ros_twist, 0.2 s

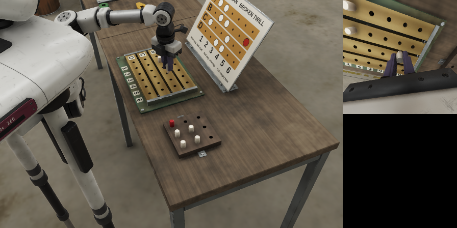R 663 -108 960, 0 0 -100, -15 -99 0, 16. Base. Camera -183 -671 1722, 58 39 -71, 51 -86 -5

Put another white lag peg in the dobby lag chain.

twist: {linear: {x: 0.150, y: 0.151, z: -0.012}, angular: {x: 0.00, y: 0.00, z: 0.00}}
gripper: {position: 0.000}
cmd_vel: {linear: {x: 0.000, y: 0.000}, angular: {z: 0.00}}
